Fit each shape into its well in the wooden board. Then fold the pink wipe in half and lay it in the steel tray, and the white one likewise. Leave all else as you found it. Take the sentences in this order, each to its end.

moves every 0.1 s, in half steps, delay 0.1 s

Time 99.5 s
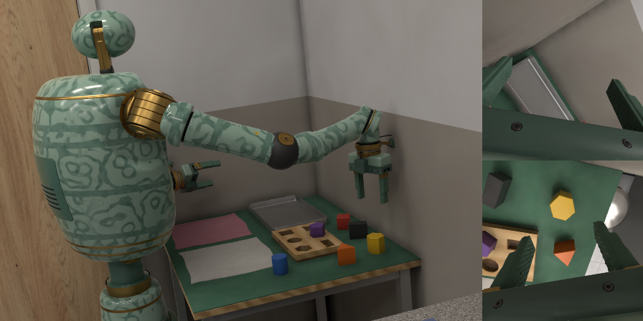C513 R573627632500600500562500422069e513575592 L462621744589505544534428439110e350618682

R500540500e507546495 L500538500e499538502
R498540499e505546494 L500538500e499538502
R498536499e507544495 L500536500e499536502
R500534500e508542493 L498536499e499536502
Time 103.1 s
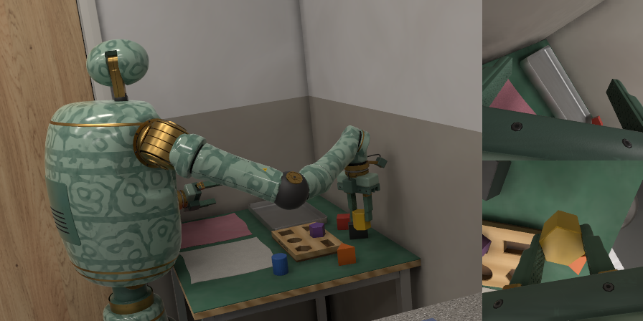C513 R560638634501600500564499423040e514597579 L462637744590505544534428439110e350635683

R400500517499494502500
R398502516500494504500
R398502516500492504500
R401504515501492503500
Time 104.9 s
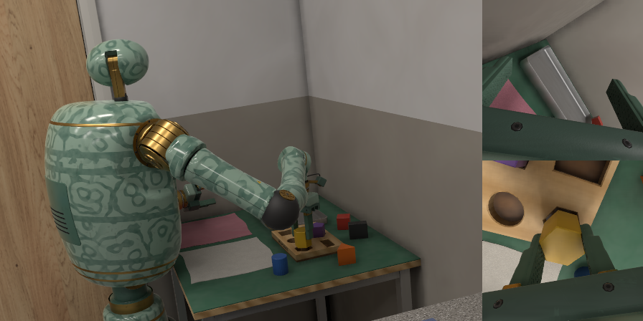C513 R523650639500600499570499429040e507605570 L462637744589505544534428439110e350635683

R500522500
R500522500
R500518500
R500510500
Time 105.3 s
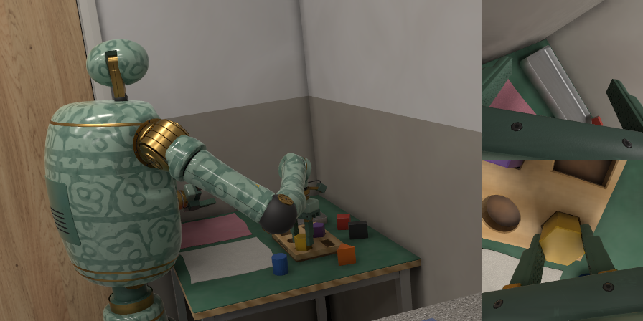C513 R523655639500600499570499429040e506607570 L462637744589505544534428439110e350635683

hold
hold
R498506499500500500527
hold
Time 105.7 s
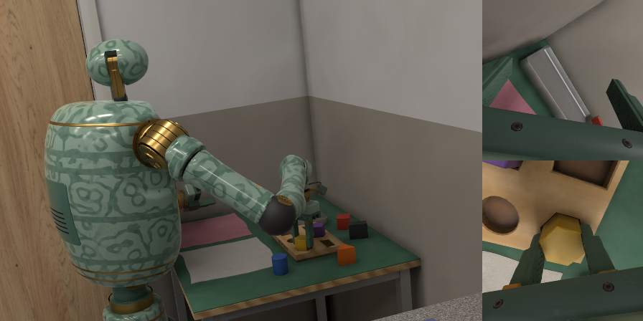C513 R523655639500600500570500429040e506607570 L462637744590505544534428439110e350635683

R500502500
hold
R500494500
R500474500
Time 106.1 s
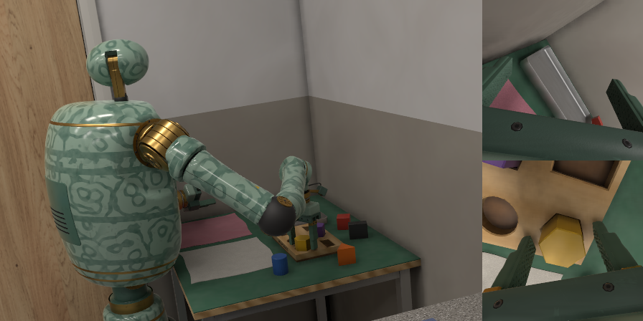C513 R523656639500600500570500429067e505607570 L462637744589505544534428439110e350635683

R501452503500498500500
R513438518503494499500
R529438535505488498500e524482532
R547460557511478496500e515504555
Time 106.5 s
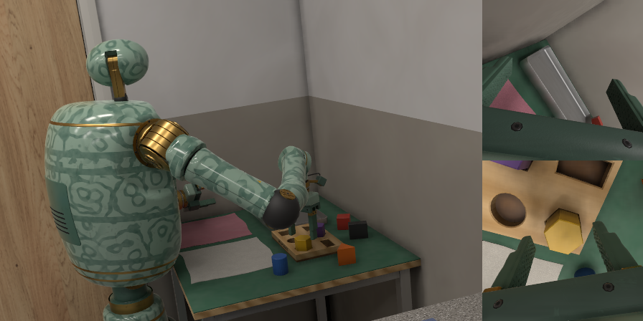C513 R525646642501600501573500431067e510602573 L462637744589505544534428439110e350635683

R562486576513472496500e506520572
R570502582513470493500e501522583
R569506582513470493500e498516584
R569504582513470491500e498510584
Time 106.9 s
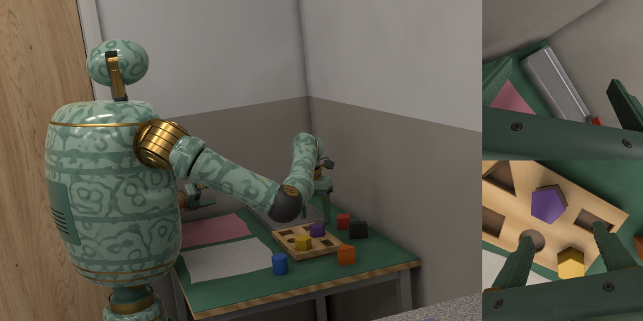C513 R537643656502600509584503445067e511605585 L462637744589505544534428439110e350635683

R568504583514470489500
R565504580513472488500
R562502574513474488500
R549502558510480489500
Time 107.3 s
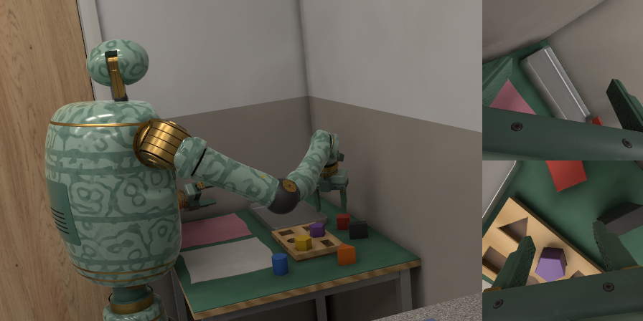C513 R551644674504598519594503465067e511605604 L462637744589505544534428439110e350635683

R537502543506486492500
R521500524504492496500
hold
hold
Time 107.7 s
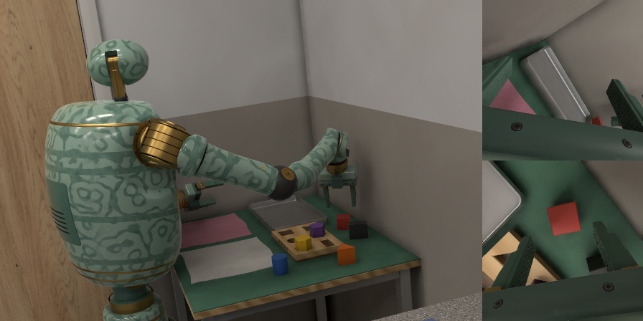C513 R559644683505597524597501477067e511600614 L462637744589505544534428439110e350635683

hold
R503518504
R503538508
R504550511
